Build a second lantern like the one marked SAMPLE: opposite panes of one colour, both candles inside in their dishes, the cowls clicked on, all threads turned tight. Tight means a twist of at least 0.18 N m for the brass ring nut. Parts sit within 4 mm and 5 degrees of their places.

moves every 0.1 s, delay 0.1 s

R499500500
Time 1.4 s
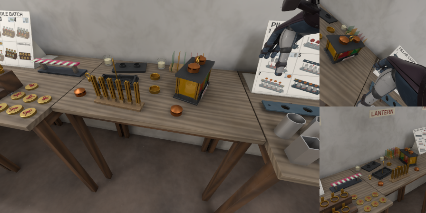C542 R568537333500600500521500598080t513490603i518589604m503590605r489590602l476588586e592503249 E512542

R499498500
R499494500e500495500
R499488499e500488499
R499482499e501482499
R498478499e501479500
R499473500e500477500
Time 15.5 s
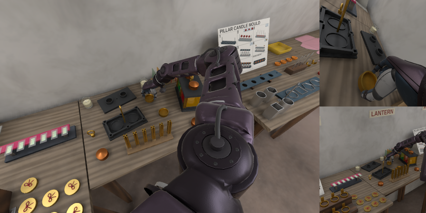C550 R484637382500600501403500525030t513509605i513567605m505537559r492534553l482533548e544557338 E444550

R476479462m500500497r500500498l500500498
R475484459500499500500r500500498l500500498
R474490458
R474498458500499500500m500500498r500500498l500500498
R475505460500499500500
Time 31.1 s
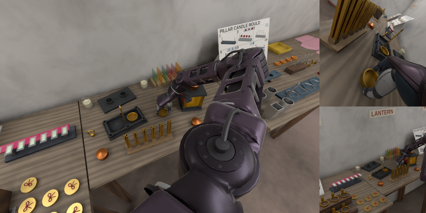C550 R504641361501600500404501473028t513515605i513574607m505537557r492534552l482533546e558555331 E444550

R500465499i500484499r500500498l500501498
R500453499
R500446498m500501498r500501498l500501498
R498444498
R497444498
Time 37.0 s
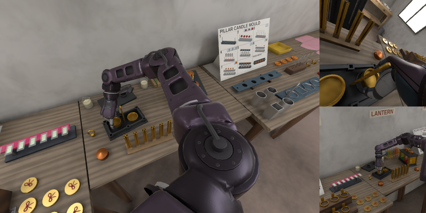C550 R448635343502600504477504403027t512516604i512574606m505538553r491536547l482535543e504561342 E444550

R500506499
R500505499
R501505499
R501505498
R501506498
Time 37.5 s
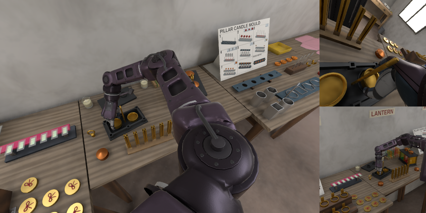C550 R448638343502600504477504403027t512516604i512574606m505538553r491536547l482535543e503562341 E444550

R500505499
R500505499
hold
R500499499
hold
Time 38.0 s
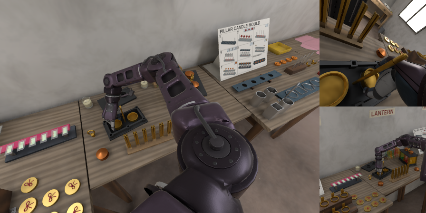C550 R448640343501600503478504403027t512516604i512574606m505538553r491536547l482535543e502564341 E444550

hold
hold
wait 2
R500490499
R501482499
R501484498i502483500
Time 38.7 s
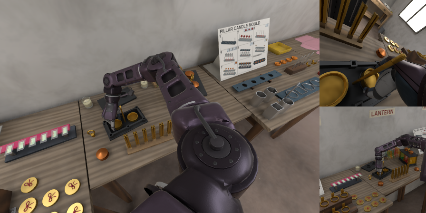C550 R448639343502600503477504403027t512516604i512574606m505538553r491536547l482535543e503563341 E444550

R500492498
hold
hold
R500499499
hold
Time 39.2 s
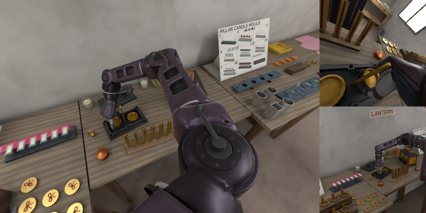C550 R448635343502600504477504403027t512516604i513575606m505538553r491536547l482535543e504561342 E444550

R500499499500500501500
R500500500
R500503499
R500505499
R500505499
R500505499
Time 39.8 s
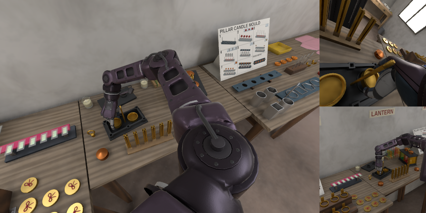C550 R448636343501600503478504403027t512516604i513575606m505538553r491536547l482535543e504562341 E444550

R501505499
R501506499
R501505499
R500505498
R500503498
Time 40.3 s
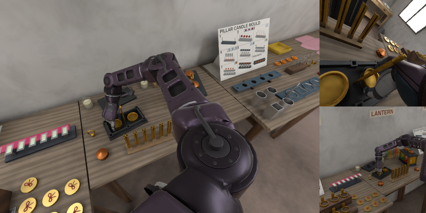C550 R448639343501600503477504403027t512516604i513575606m505538553r491536547l482535543e503564341 E444550

R500499499
Rt502516496
hold
hold
hold
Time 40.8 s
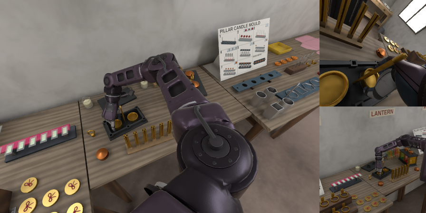C550 R448639343501600503477503403027t513516604i513575606m505538553r491536547l482535543e503564341 E444550

hold
R500498499
R500490499
R500483499
R500484498
hold
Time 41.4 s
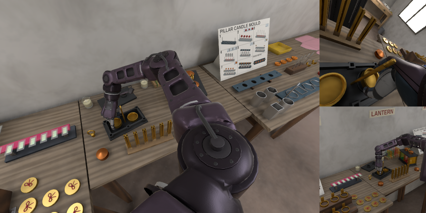C550 R448635343501600504477504403027t513517604i513575606m505538553r491536547l482535543e504563341 E444550

hold
hold
hold
R500499499499500501500
R500500499499500502500
R500502500t502516496i500482499
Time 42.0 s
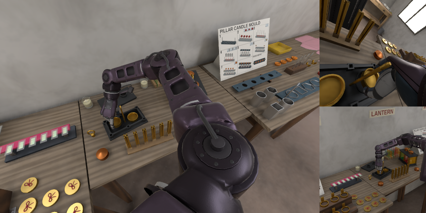C550 R448635343500600503477503403027t513517604i513575606m505538553r491536547l482535543e505562342 E444550

R500504499
R500505499
R501505498
R501505499
R500505499
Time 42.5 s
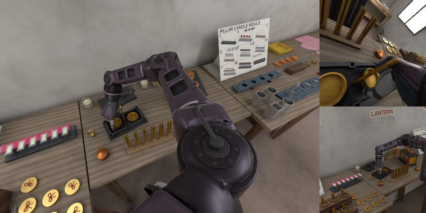C550 R448637343499600502477502403027t514516604i512575606m505538553r491536547l482535543e505563341 E444550

R500505499
R500505498
R501505499
R500503499
R500499499
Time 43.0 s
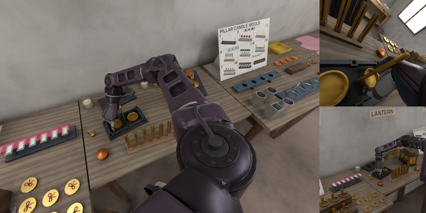C550 R448640343499600502477502403027t514516604i512575606m505538553r491536547l482535543e504565341 E444550

hold
hold
hold
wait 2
R501490499
R501482499t500516497i502483500
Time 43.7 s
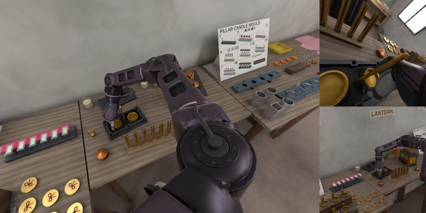C550 R448640343499600502477502403027t514516604i512575606m505538553r491536547l482535543e504565341 E444550

R500483499
hold
Ri501482499
hold
hold
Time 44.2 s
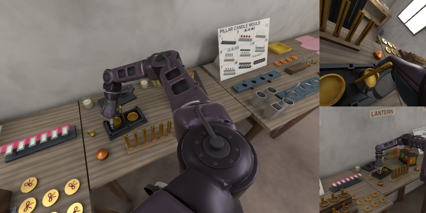C550 R448635343499600503477502403027t513516604i513575606m505538553r491536547l482535543e506563342 E444550

hold
hold
R500500498
R500503498
R500505499
R500505499
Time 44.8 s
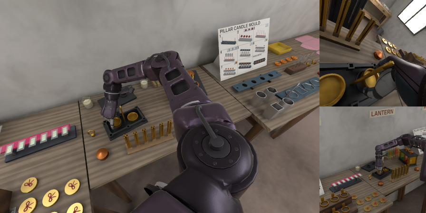C550 R448636343499600503477502403027t513516604i513574606m505538553r491536547l482535543e505563342 E444550

R500505499
R500505499
R501505499
R501505498
R500506498
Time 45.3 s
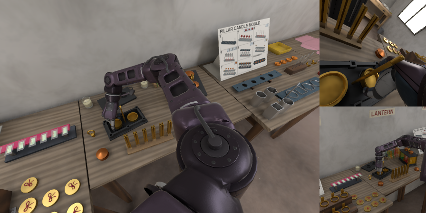C550 R448639343499600502477502403027t513516604i513574606m505538553r491536547l482535543e505565341 E444550

R500504499
R500499499
hold
hold
hold
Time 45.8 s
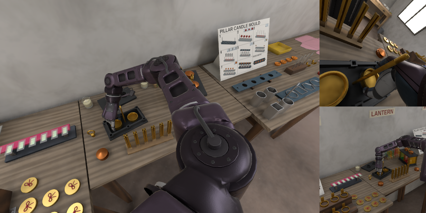C550 R448640343499600502477502403028t513516604i513574606m505538553r491536547l482535543e504566341 E444550

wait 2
R500498499
R500490499
R500482499
R500484499
R501492499500500499500
hold
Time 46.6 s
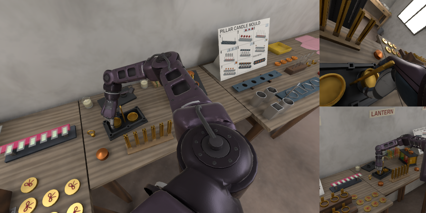C550 R448635343499600503477502403028t513516604i513574606m505538553r491536547l482535543e506563342 E444550

R500499499
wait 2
R500499498
R499500498501500500500
R499503498
R500505498
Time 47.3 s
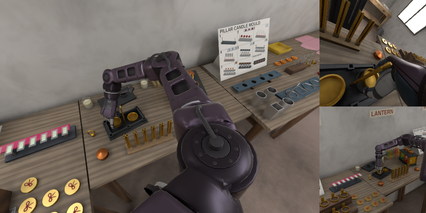C550 R448635343500600503477503403028t513516604i513574606m505538553r491536547l482535543e505563342 E444550

R501506498
R501505499
R500505499
R500505499
R500505499
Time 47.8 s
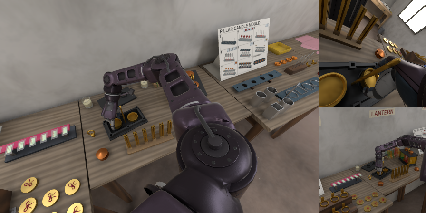C550 R448638343500600503477503403028t513516604i513574606m505538553r491536547l482535543e505565341 E444550

R500505499
R500504499
hold
R500499499
hold
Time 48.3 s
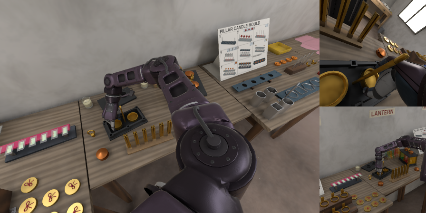C550 R448640343500600503477503403028t513516604i513574606m505538553r491536547l482535543e504566341 E444550

hold
hold
hold
hold
R501490499
R501482499
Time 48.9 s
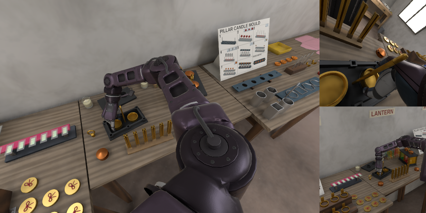C550 R448639343500600503477503403028t513516604i513574606m505538553r491536547l482535543e504566341 E444550

R500483499
hold
hold
hold
hold
hold
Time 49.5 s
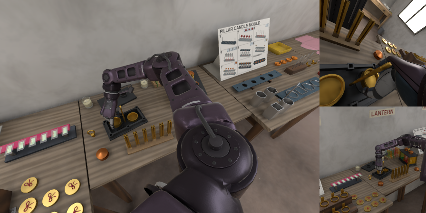C550 R448635343500600503477503403028t513516604i513574606m505538553r491536547l482535543e506563342 E444550

hold
R500501498
R500504498t502517496
R501505499
R501505499
R500505499
R500506498
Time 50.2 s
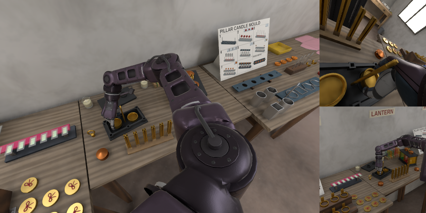C550 R448637343500600503477503403027t513516604i513574606m505538553r491536547l482535543e505565341 E444550

R500506499
R500504499
R500502499
hold
hold
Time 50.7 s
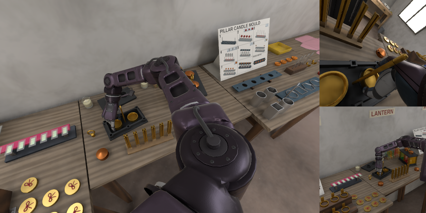C550 R448639343500600503477503403027t513516604i513574606m505538553r491536547l482535543e504566341 E444550

R500499499t501515497i501485500
R500498499t500507499i500493500
Rt500499500i500501500
R500496499t500497500i500502500
R500489498t500495500i500504500
R501481500501501500500i500504500
R504470508501508500500t500492500m500499502r500500501l500500501
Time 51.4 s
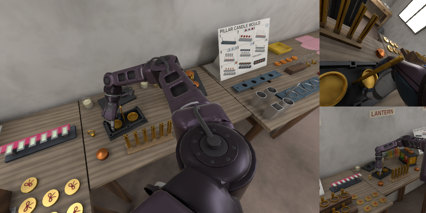C550 R448638343500600503477503403032t513513604i513577606m505538553r491536547l482535543e505565341 E444550

R508461519501516501500t500491500i500499500m500499505l500498502e524477506
R511454526501523501500i500496499r500498505l501498505
R512452529501526501500m500500505r500499503l500499503
R512451531502528501500m500500505r500497504l500500502
R512452532502529501500r500499503l500500501
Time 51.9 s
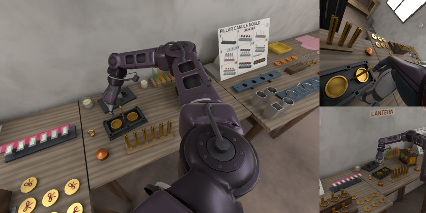C550 R452619352500600505451505413041t513503604i513576605m505537558r492535551l482533547e517555343 E444550

R512455532502530501500i500501500r500499503
R513458532502530501500t499500500l500500501
R514463534502530501500l500500501
R514468536502530502500r500501501l500500501e517490497
R513481536502530501500e513493497
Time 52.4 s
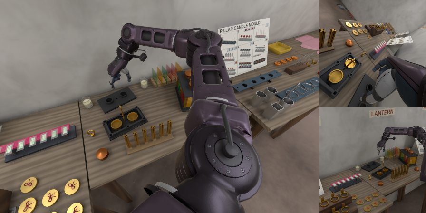C550 R458597369502600508415506448042t513502604i513577605m505537562r492533554l481534548e530548342 E444550

R513494536502530501500l501500501e511496497
R514510536502530501500
R514521537503530501500
R513530535503530501500
R513534534503530501500l500499501
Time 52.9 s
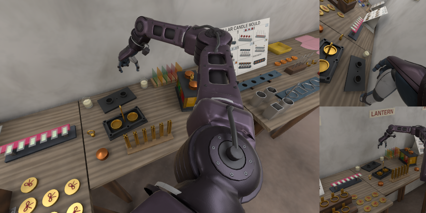C550 R465597388504599509400505497042t512502604i513577605m505537562r492534555l482534549e534547341 E444550

R513538533503530501500
R513541533503530501500
R512544533503530501500
R512545532503529501500
R510540527502525501500e473516503
